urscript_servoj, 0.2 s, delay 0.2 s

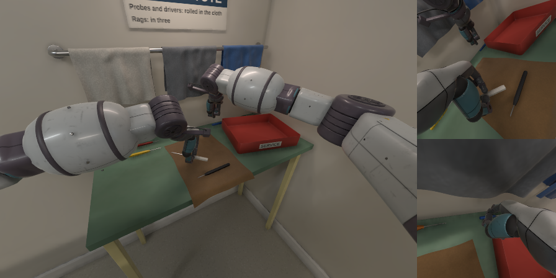R joints 124 38 -81 77 56 -86 72, 956 -265 75, -7 5 -100, 83 -55 -9, 0, tips 44 95 117, 40 136 150, 7 50 80. L joints 121 27 -83 111 55 -75 60, 728 -102 53, 0 -1 -100, -90 43 -1, 0, tips 24 -43 133, 28 -69 136, 9 -55 81. Torso joints 268. Base. Head -17 33. Camera 266 -26 437, 80 -25 -54, -29 -96 0
servoj([2.1605, 0.6622, -1.4173, 1.3472, 0.9750, -1.5049, 1.2525]) # right
rq_move(255) # right
set_thumb([0.044, 0.095, 0.117]) # right
set_index([0.040, 0.136, 0.150]) # right
set_middle([0.007, 0.050, 0.080]) # right
servoj([2.1108, 0.4792, -1.4572, 1.9328, 0.9545, -1.3148, 1.0540]) # left
rq_move(255) # left
set_thumb([0.024, -0.043, 0.133]) # left
set_index([0.028, -0.069, 0.136]) # left
set_middle([0.009, -0.055, 0.081]) # left
set_torso([0.268])
set_base([0.000, 0.000, 0.0000])
set_head([-0.2970, 0.5757])

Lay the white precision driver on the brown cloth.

servoj([2.1598, 0.6624, -1.4174, 1.3468, 0.9749, -1.5040, 1.2525]) # right
set_thumb([0.045, 0.095, 0.118]) # right
servoj([2.1181, 0.3739, -1.4828, 1.9224, 0.8726, -1.4959, 1.3423]) # left
set_thumb([0.025, -0.047, 0.132]) # left
set_index([0.028, -0.066, 0.134]) # left
set_base([0.000, 0.000, 0.0002])
